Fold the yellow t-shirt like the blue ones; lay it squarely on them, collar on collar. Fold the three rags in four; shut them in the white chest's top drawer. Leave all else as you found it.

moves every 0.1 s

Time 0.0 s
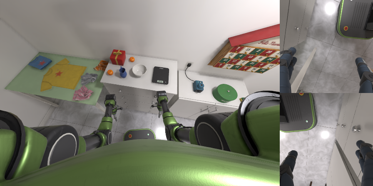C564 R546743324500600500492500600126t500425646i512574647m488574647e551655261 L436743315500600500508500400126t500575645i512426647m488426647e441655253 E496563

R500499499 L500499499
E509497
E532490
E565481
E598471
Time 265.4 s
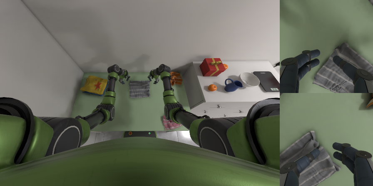C565 R530705385500600500587500450028t500477645i512522646m488522646e550646289 L459704384499600500582501557028t500523645i512478646m488478646e443647288 E500564

hold
hold
R499500499500502500500t500502500i500497500m500497500 L501500499500498500500t500497500i500503500m500503500
R499501500499505499500i500499500m500498500 L502501500500496500500i500502500m500502500
R498502501499508499500t500507498i500495499m500494499 L504502501499493501500t500492498i500506499m500506499
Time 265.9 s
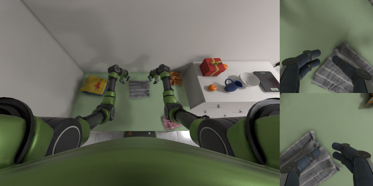C565 R530705385501600499585499447025t500479645i512521646m488520646e550646289 L460705385499600500580501560024t500521645i512480646m488480646e443647287 E500564

R498503503499511499500t500501500i500499500m500499500 L505503502498491501500t500498500i500502500m500501500
R496504504498513498500t500507498i500494499m500495499 L507504503498488502500t500493498i500506499m500506499
R495505505498515498500t500500501i500499500m500499500 L508505504498486502500t500503501i500499501m500499501
R494505505499517498500t500506499i500495499m500495499 L510506505499485501500t500503501
R494506506500517499500t500496502i500502501m500502501 L510506506500485501500
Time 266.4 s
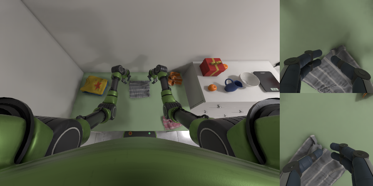C565 R528707387503600496573495432016t500483644i512517646m488517646e548645290 L462707386497600496569504573019t500518645i512482647m488482647e445646289 E500564

R492506507500517499500 L511506506500485500500i500499500m500499500
R491507508500517500500 L513507506501485500500
R490508508501517500500 L514507507502485500500
R489508509503517501500 L515508508502486499500
R489507509504516501500 L516507508503487499500
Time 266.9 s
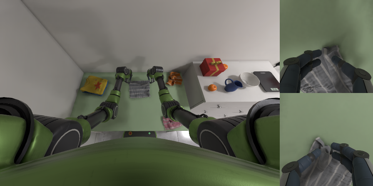C565 R524711391502600497550497414022t500480646i512518647m488519647e546644292 L469711390499600497548503588022t500520646i512481647m488481647e448645291 E500564

R489506508503514501500 L515507507503488499500
R491505507503510501500 L512506505503491499500
R493503505502507501500 L509504504502493499500
hold
R498500500501502500500
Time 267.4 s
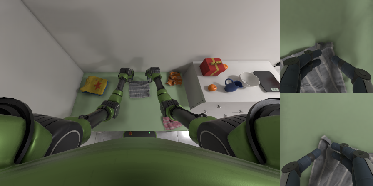C565 R520713394500600500538500408022t500480646i512518647m488519647e544643293 L473713393500600500538500593022t500520646i512481647m488481647e450644292 E500564

hold
L500499499
hold
R500500499 L500500499
R499504498 L500504500
R497509497 L500508501
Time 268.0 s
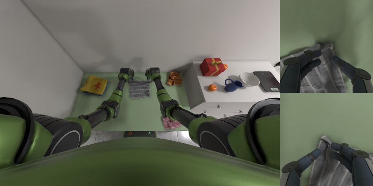C565 R520714394500600500538500408022t500480646i512518647m488519647e543643293 L473714393500600500538500593022t500520646i512481647m488481647e450644292 E500564

R497512496 L500512501
R498513497 L500513500
R500513498 L499513499
R500512499 L500512499
R500508499 L500509499
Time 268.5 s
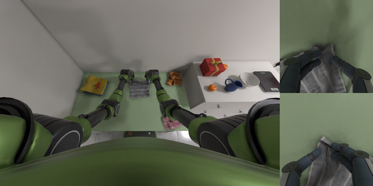C565 R520720393500600500538500408022t500480646i512518647m488519647e543643294 L473720393500600500538500593022t500520646i512481647m488481647e451643294 E500564

R500504499 L500504499
R500500499
hold
hold
R500500499 L500500498
R500501499 L500501499
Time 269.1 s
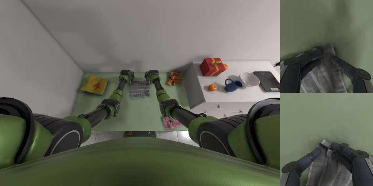C565 R520721393500600500538500408022t500480646i512518647m488519647e543643294 L473721393500600500538500593022t500520646i512481647m488481647e451643294 E500564

R500502499 L500502499
R500503499 L500502499
R500503499 L500503499
R500503499 L500503499
R500503499 L500502499
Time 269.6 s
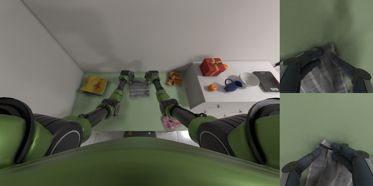C565 R520722394500600501538500408022t500480646i512518647m488519647e543643295 L473722394500600500538500593021t500520646i512482646m488481646e451643295 E500564

Li500499501
hold
Li500498501
Rt500499500
Lm500499501
hold
Rm500501501
Li500498501
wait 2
Rt500504500i500495500m500496500 Lt500495500i500504501m500505500
hold
